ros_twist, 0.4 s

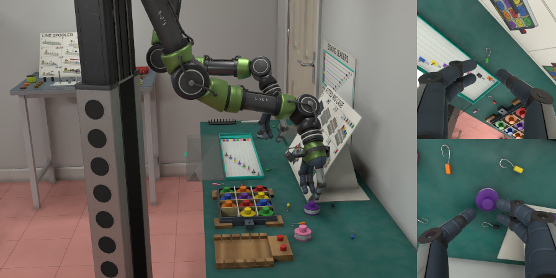R 541 -120 68, 0 0 -100, -51 86 0, 28, tips 0 -23 145, 12 22 146, -12 22 146. L 385 197 123, -3 1 -100, 79 -61 -3, 28, tips 0 23 146, 12 -22 147, -12 -22 147. Base. Camera 611 -1600 721, -23 92 -32, 97 24 -3

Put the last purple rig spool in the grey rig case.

right_twist: {linear: {x: 0.000, y: 0.000, z: 0.000}, angular: {x: 0.00, y: 0.00, z: 0.00}}
right_gripper: {position: 0.028}
right_thumb: {thumb_x: 0.000, thumb_y: 0.000, thumb_z: 0.000}
right_index: {index_x: 0.000, index_y: 0.000, index_z: 0.000}
right_middle: {middle_x: 0.000, middle_y: 0.000, middle_z: 0.000}
left_twist: {linear: {x: 0.048, y: 0.283, z: 0.012}, angular: {x: -0.02, y: -0.04, z: 0.71}}
left_gripper: {position: 0.028}
left_thumb: {thumb_x: 0.000, thumb_y: 0.000, thumb_z: 0.000}
left_index: {index_x: 0.000, index_y: 0.000, index_z: 0.000}
left_middle: {middle_x: 0.000, middle_y: 0.000, middle_z: 0.000}
cmd_vel: {linear: {x: 0.000, y: 0.000}, angular: {z: 0.000}}
